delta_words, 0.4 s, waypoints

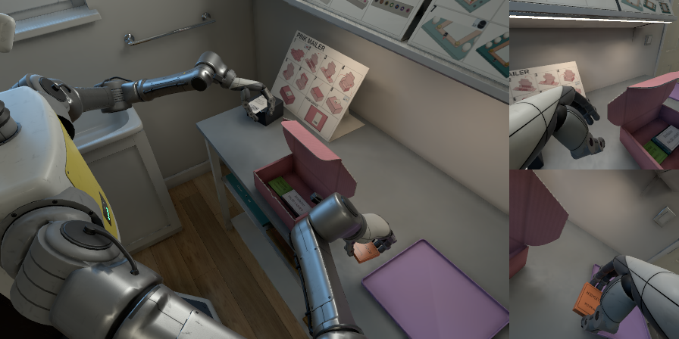R 226 729 436, 3 100 1, 94 -3 34, 53, tips 12 13 134, 25 82 136, 7 83 135, -11 83 131. L -18 645 896, 29 85 -45, -93 13 -35, 32, tips 15 -26 134, 25 -75 135, 7 -75 136, -11 -75 131. Base. Camera 1637, -5 71 70, 100 7 0

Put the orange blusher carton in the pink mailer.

R left 89 up 13 away 121 ccw 9 tipleft 1 close 15t500516498i499492499m500495499r500498500 L right 13 up 7 away 5 tipnear 16 ccw 20 tipright 6 open 1t500500500i500500500m500501500r500501500 B500500500
